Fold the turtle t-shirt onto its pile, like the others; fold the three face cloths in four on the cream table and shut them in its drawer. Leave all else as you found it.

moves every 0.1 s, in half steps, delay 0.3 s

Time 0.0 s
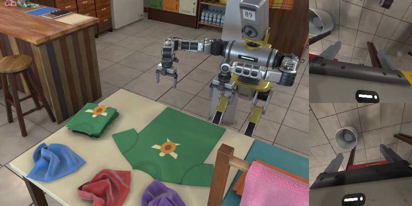C534 R520710608500600500584500446110e532670678 L596709564500600500584500446110e663656538

hold
R500496500 L500496500
R500488500e500488500 L500488500e500488500
R500476500e500474500 L500476500e500476500
R500466500e500466500 L500466500e500466500
R500458500e500462500 L500458500e500460500
R500448500e500456498 L500448500e500454500
R500450500e500456500 L500450500e500454500
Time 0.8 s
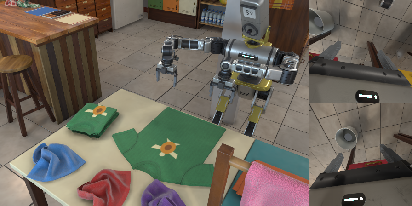C534 R520705608500600500584500446110e532665678 L596704564500600500584500446110e663651538

R500454500e500456500 L500454500e500454500
R500458500e500456500 L500458500e500456500
R500458500e500456500 L500460500e500458500
R500460500e500458500 L500460500e500458500
R500460500e500458500 L500458500e500458500
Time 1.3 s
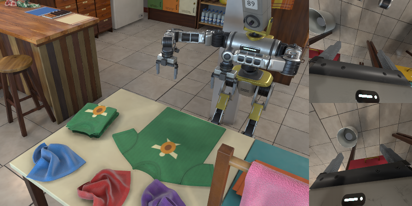C534 R520691608500600500584500446110e532653677 L596690564500600500584500446110e663639538

R500460500e500458500 L500458500e500458500
R500456500e500458500 L500458500e500458500
R500458500e500458500 L500458500e500458500
R500460500e500458500 L500460500e500458500
R500458500e500458500 L500458500e500458500
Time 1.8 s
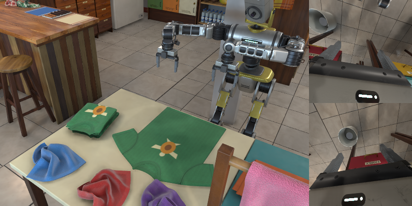C534 R520679608500600500584500446110e532641677 L596679564500600500584500446110e663627538

R500458500e500458500 L500458500e500458500
R500460500e500458500 L500460500e500460500
R500466500e500462502 L500466500e500464500
R500476500e500468502 L500476500e500470498
Re500482502
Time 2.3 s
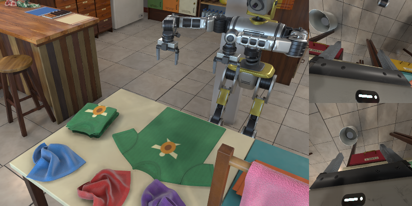C534 R521668608500600500584500446110e532630678 L596667564500600500584500446110e663615538

hold
L500500500
R500496500
hold
hold
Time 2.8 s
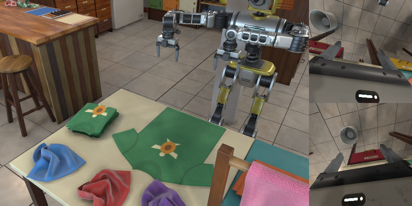C534 R520665608500600500584500446110e532625678 L596664564500600500584500446110e663612538

R491480485498500502500 L495480482498500502500
R480454465494500504500 L491454455494500504500
R477438454490500505500 L490440439492500505500
R475436452489500507500 L488438437489500507500
R475436452491500507500 L488438439489500507500
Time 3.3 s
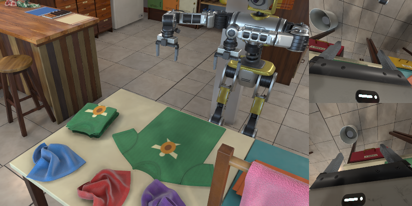C534 R518660605499600498584500446110e531624674 L595659559499600498584500446110e664609538

R475436452492500505500 L486438439490500505500
R475436452489500507500e501468456 L486436439490500505500
R475436454489500507500e505460462 L486436441490500505500
R473436454489500507500e507460458 L488438439490500505500
R473436452489500507500e509458455 L488438439489500507500
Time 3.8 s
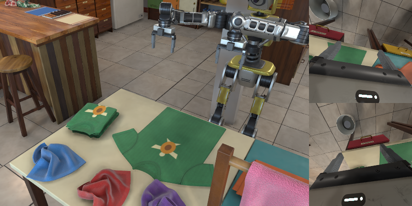C534 R511642591493599489584500446110e530618661 L591642542493599489584500446110e666601540

R475436452489500507500e513454457 L488438439489500507500
R475436454489500507500 L488440439490500505500
R482456469 L491456457494500504500
R493484487
R498498498 L500498498498500502500
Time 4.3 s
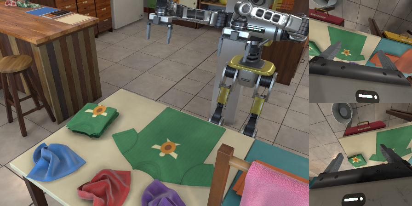C534 R504624578487597479584500446110e533607649 L588624525487597480584500446110e663594544

hold
hold
hold
B502500496
B507500486
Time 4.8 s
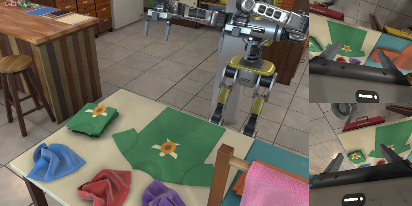C534 R503622577486597479584500446110e534605646 L588622523486597478584500446110e662593545

B514500474
L496502500 B520499463
R498502502 B525499452
L496500502 B529498443
R498500502 B533498435
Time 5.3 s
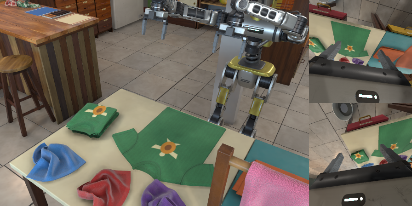C534 R496622584484597480580500440110e532605651 L576622524484597479580500440110e652593540

B536498430
B538498427
R500500502 B539497425
B538497425
B537497428
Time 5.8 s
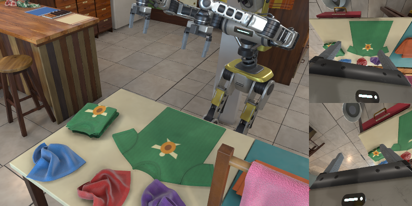C534 R474622612480597484563500422110e526605668 L536622534480597484562500422110e614593531

B534498434
B531498440
R502500498 B527499448
B522499458
R500500498 B516500469
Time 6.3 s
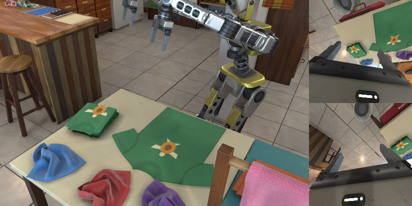C534 R460622648477597490540500408110e525605688 L499622555476597490540500408110e573593532

B510500480
R502498498 L502500498
R500498496 L502500496 B503500506
B509500518
B516500530
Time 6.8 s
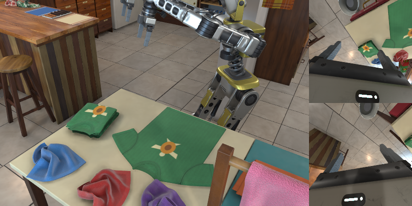C534 R456622662476597492530500405110e525605695 L486622566475597492530500404110e557593535

R496504496500500500500 L496502496 B522501541
B528501551
R500498496 B533502560
B536502567
B538503571
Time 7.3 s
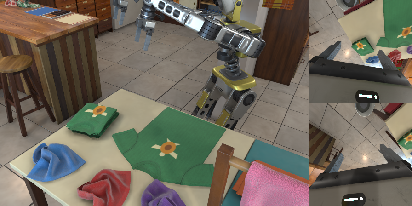C534 R443622637476597489542500409110e506605679 L485622546476597489542500409110e559593524

L502500498 B539503574
L502500498 B539503575
R500500498 B538502573
B536502569
B533502563
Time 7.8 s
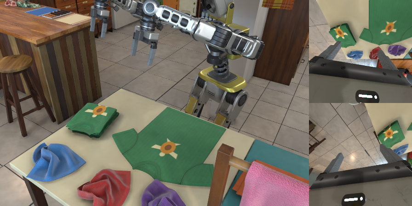C534 R423622578481597483565500424110e473605636 L489622502480597483565500424110e567593502

B530502556
B525501547
R500500504 L500500502 B519501536
L498498504 B512501524
R500498506 B506500512
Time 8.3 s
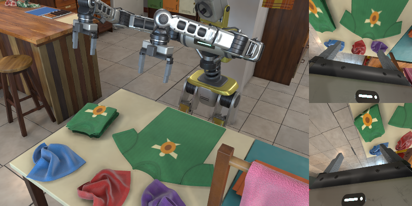C534 R420622527485597479581500441110e456605595 L501622468485597479581500441110e578593486

L500498504
hold
hold
hold
R500500500
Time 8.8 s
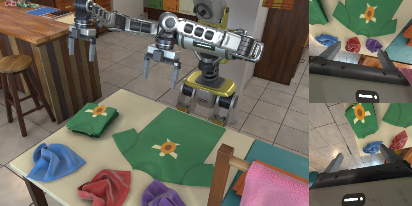C534 R421622518486597478584500445110e453605587 L505622463486597478583500445110e580593483

hold
hold
R506502498500500500460 L502502498500500500460
R538518495502500498460 L513518491500500500460
R573534491502500498460 L525534482500500500460
R589538488504500498475 L530538476500500500475
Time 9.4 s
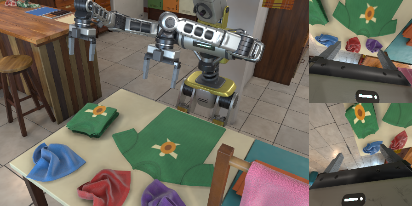C534 R422622517486597478584500445092e453605587 L505622462486597478583500445092e580593483

R591538488 L530538478
R591540488504500496500 L530540478
R591540488 L530540478
R591540488504498496500 L530540478
R589540488504498496500 L530538478
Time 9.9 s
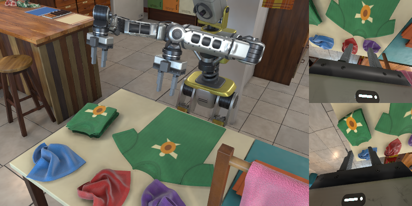C534 R444632514487597481583501445045e451611589 L512632457486597478583500445045e589599476

R589540488504500496500 L530538478
R591538488504500496500 L530538476
R591540488504500496500 L530540478
R589540488502500496500 L530540478
R589538488502500496500e513504461 L528538476
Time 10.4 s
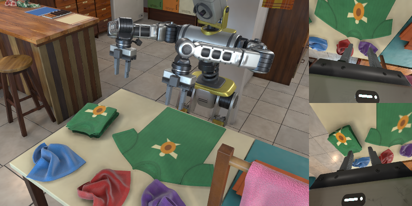C534 R470643511490598485584501445045e452614583 L521643450486597478583500445045e599604471

R589538488504500496500 L530538476
R589538488 L530540478
R591540488504498496500 L530540478500498500500
R589540488 L530538478
R589538488502500498500 L530538478
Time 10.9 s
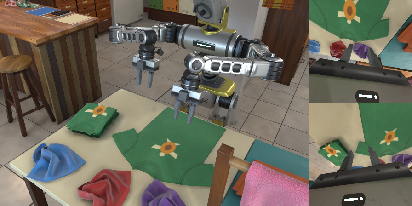C534 R495654507492599488584500445045e457616570 L529654444486597478583500445045e607610468

R591540490504500496500 L530538478
R589540488 L530540478
R589538488502500496500 L530540476
R589538488504500496500 L530540478
R589538488 L528538478
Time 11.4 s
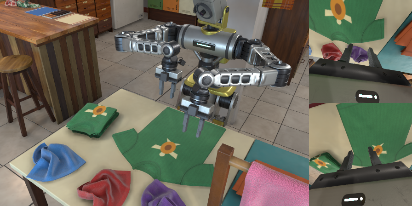C534 R520665504494599492584500446045e467621553 L537665437486597478584500446045e615616466

R589540488502498498500 L530538478
R589538488504498496500 L530538478
R589538488 L530540478
R591540490502500496500 L530538476
R591540490502500496500 L530538476
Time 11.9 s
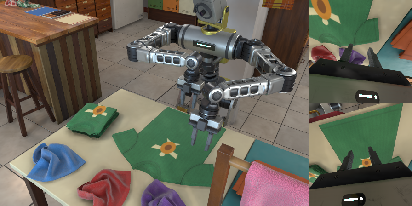C534 R545676501497600496584500446045e484626539 L545676431486597478584500446045e621621466

R589538488502500498500 L530538478
R589538488502500498500 L530540478
R589538488504500496500 L530538478
R581536490e577532491 L528536478
R547522493500500498500e548530497 L517522487
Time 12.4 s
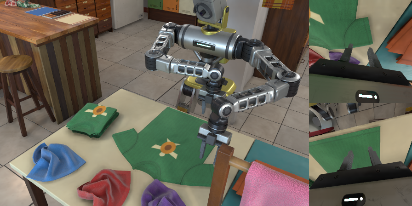C534 R570687497498600498584501446045e506632530 L553687425486597478584500446045e626626467

R514506497e512512501
R498500500
hold
R500502500 L500502500
R500512500 L500512500
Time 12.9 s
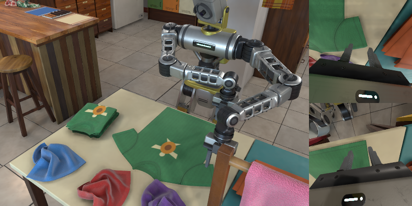C534 R581692496500600500584500446045e517637529 L557692422486597478584500446045e628628467

R500526500e504524504 L500524500
R500532500502500500500e508534507 L500530500
R500530500e503532508 L500530502500498500500
R500528500e504526506 L500528502
R500518500e502516504 L500526502
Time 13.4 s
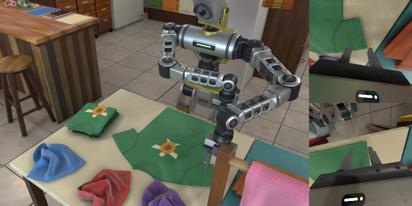C534 R581697496500600500584500446045e517641529 L557697422486597478584500446045e627630467

L500516500
hold
L500500500
hold
hold
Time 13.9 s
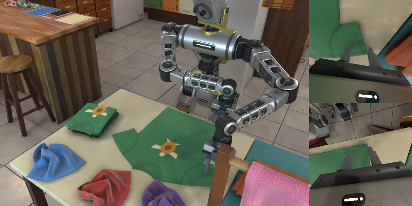C534 R581701496500600501584500446045e518645530 L557702422486597478584500446045e627632467

R500502500 L500502500
R500504500 L500506500
R500506500 L500508498
R500506500 L500508498
R500506500 L498506500
R500504500500500500496 L498504500500500500496
R498502500 L498504500
R498502502500500500497 L498504500500500500496
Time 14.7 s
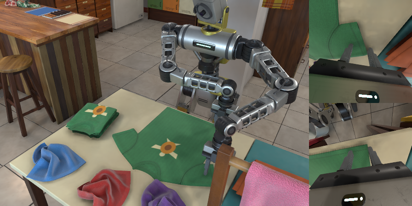C534 R581702496500600501584500446045e518645531 L557703422486597478584500446045e626633467

R496502502 L496504502
R496502502500500500496 L496504502500500498496
R496504502 L496506502
R496506502500500500496 L498506502500500500497
R496506502 L496506502
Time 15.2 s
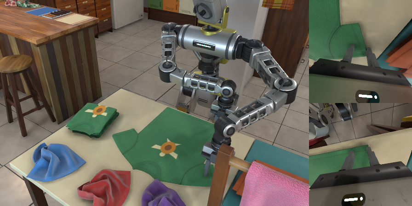C534 R580703496500600500584500446034e517646531 L556704422486597478584500446033e625633467

R496506502500500500497 L496506502500500500496
R496506502 L496508504
R498506502500500500495 L498506504500500498497
R498506502 L496508504
R496504502500500500497 L498508502502500500496
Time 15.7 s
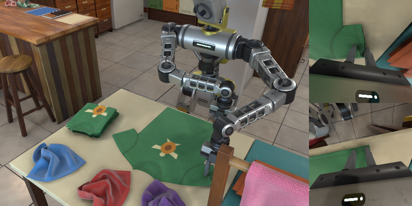C534 R579704497500600500584500446027e516646531 L555704422486596478584500446025e625633467

R496504504 L498508504
R496506502502502500495 L498508502500500498496
R496506502 L496508504500500498500
R496504502500500500497 L498508504500500500497
R494506504 L498508504
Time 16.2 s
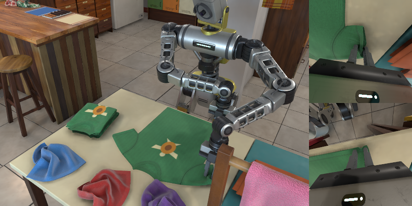C534 R579704497500600500584500446014e515646531 L554704423486597478584500446014e624633467

R494506504500500500494 L498508502502500498494
R494506504502500500494 L496508504502500498494
R494506502 L496508504
R494506502 L496508504500500500500
hold
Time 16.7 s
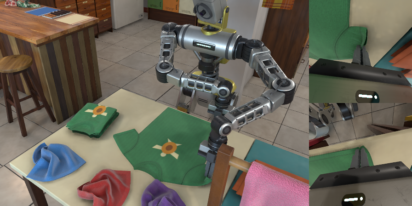C534 R578704498501600500584499446004e514647531 L553704424486597478584500446003e623633467

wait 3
R498508500
hold
hold
R496498502500500502500 L494492506
R492490503 L487476509
R494484504 L485464509
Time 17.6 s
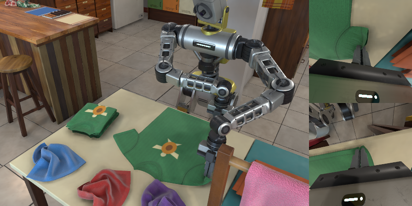C534 R577704498501600500584500446004e513647532 L553704424486597478585500447003e623633467

R494480504 L485462509500502500500
R492482503 L481466511
R490484505 L475470514
R487486507 L473470516
R487486509 L473470516
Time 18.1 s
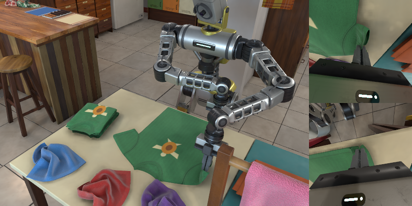C534 R575700499500600500584500446003e511645531 L549696427486597478584500446003e622630466

R487486509500500502500 L473470516
R489486507 L475468516
R489486507 L475468516
R487486509 L473470518
R483490511 L466474522
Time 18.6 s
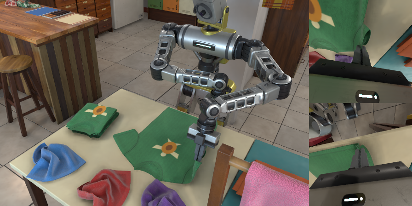C534 R572696501499600500584501446003e507643532 L542687431486597478584500446003e617626466

R479492513 L460478525
R477492512 L458478525
R479492513 L458478527
R481492515 L458478527
R479492515 L456478527
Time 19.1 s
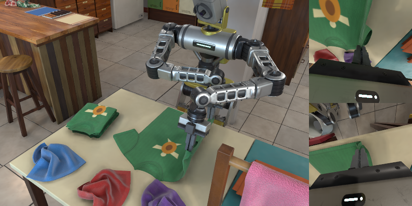C534 R567693505499600500584501446003e501642533 L532680437486597478584500446003e609623466

R479492513 L456478527
R479492513 L458478527
R479494513 L456486527
R479496513 L456492527
R479498515 L454496529
